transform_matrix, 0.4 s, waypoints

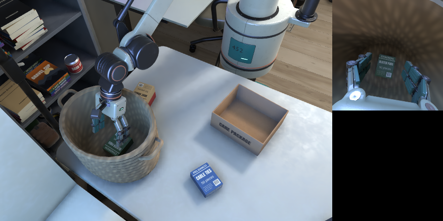R 871 -164 868, 37 0 -93, 0 -100 0, 94. Camera 1105 285 1616, -45 -37 -81, -56 83 -7
matrix: 0.928 -0.001 0.373 0.871 -0.002 -1.000 0.001 -0.164 0.373 -0.002 -0.928 0.868; gripper: 0.094

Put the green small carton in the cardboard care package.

matrix: 0.929 -0.010 0.370 0.871 -0.010 -1.000 -0.001 -0.164 0.370 -0.002 -0.929 0.786
